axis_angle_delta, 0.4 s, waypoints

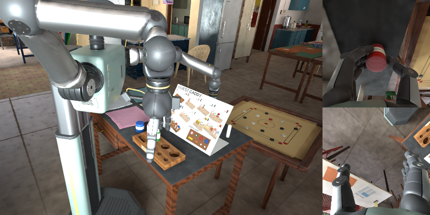R 410 -434 1220, 0 0 -100, 0 100 0, 126, tips 0 -75 145, 23 74 147, 0 74 147, -23 74 147. L 637 458 858, 0 0 -100, 68 73 0, 42, tips 0 31 145, 23 -14 146, 0 -29 147, -23 -21 146. Base. Camera 493 -925 1565, -13 88 -45, 99 17 4

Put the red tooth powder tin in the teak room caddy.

right position: 0.0 0.0 0.0
left position: -0.1 -0.1 8.0; gripper: 2.7; thumb: 0.0 -1.1 -0.2; index: 0.0 0.4 -0.1; middle: 0.0 0.6 -0.1; ring: 0.0 0.5 -0.2
base: 0.0 0.0 0.0
